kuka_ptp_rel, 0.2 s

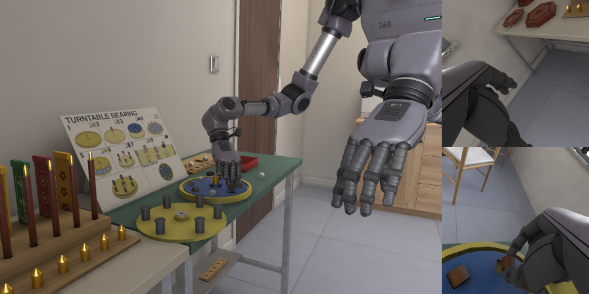R joints 6 24 84 60 -82 -79, 423 -331 49, 0 0 -100, 27 96 0, 4, tips 14 32 124, 22 60 125, 5 44 71, -11 41 63, -27 38 56. L joints 23 -11 88 -12 -74 0, 603 194 204, 0 0 -100, -100 0 0, 96, tips 15 12 123, 26 -105 124, 5 -106 125, -16 -106 122, -40 -102 103. Torso joints 573. Base. Camera 1047 419 360, -60 -78 -19, -79 61 1

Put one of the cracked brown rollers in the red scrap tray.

R: PTP_REL {A1 -3.33, A2 2.61, A3 4.77, A4 1.40, A5 2.79, A6 5.85}
R: GRIP(0.0)
R: SET_middle({middle_x 0.0, middle_y 0.0, middle_z -2.0})
R: SET_ring({ring_x 0.0, ring_y 0.0, ring_z -1.9})
R: SET_little({little_x -0.1, little_y 0.0, little_z -1.7})
L: PTP_REL {A1 -0.06, A2 -0.01, A3 0.07, A4 -0.01, A5 -0.02, A6 -0.01}
